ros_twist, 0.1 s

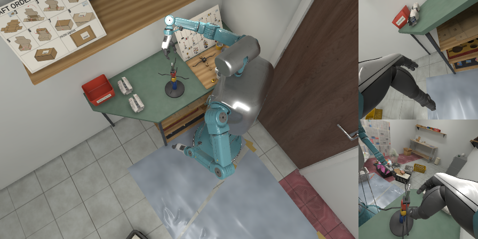R 504 -122 1153, -44 13 -89, 23 97 3, 32, tips 15 14 124, 15 79 126, 7 44 74. L 189 360 800, 0 0 -100, -100 0 0, 96, tips 15 12 123, 21 -106 124, 4 -106 125. Base. Camera -52 740 2586, 19 -31 -93, -89 -46 -3

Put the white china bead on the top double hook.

right_twist: {linear: {x: -0.107, y: -0.208, z: -0.058}, angular: {x: 0.06, y: -0.07, z: -0.18}}
right_gripper: {position: 0.033}
right_thumb: {thumb_x: 0.000, thumb_y: 0.000, thumb_z: 0.000}
right_index: {index_x: 0.000, index_y: 0.000, index_z: 0.000}
right_middle: {middle_x: 0.000, middle_y: 0.000, middle_z: 0.000}
left_twist: {linear: {x: 0.000, y: 0.000, z: 0.000}, angular: {x: 0.00, y: 0.00, z: 0.00}}
left_gripper: {position: 0.096}
left_thumb: {thumb_x: 0.000, thumb_y: 0.000, thumb_z: 0.000}
left_index: {index_x: 0.000, index_y: 0.000, index_z: 0.000}
left_middle: {middle_x: 0.000, middle_y: 0.000, middle_z: 0.000}
cmd_vel: {linear: {x: 0.000, y: 0.000}, angular: {z: 0.00}}
